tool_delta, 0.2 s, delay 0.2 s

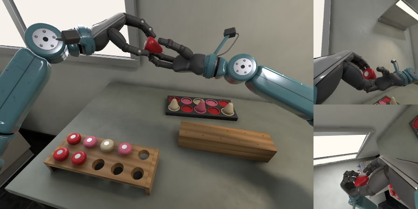R 1 128 416, -87 -48 -9, -42 63 65, 49, tips 15 13 125, 21 77 125, 4 77 126. L -25 114 411, 87 48 9, -26 61 -75, 33, tips 15 -21 124, 24 -69 125, 6 -69 126. Base. Head -16 38. Camera 441, 0 61 79, 100 0 0

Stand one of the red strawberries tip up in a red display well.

R500500515500500500485t500507500i500492500m500490500 L500500500500500500485t502483496i499509498m500508497 B500500500 E499499
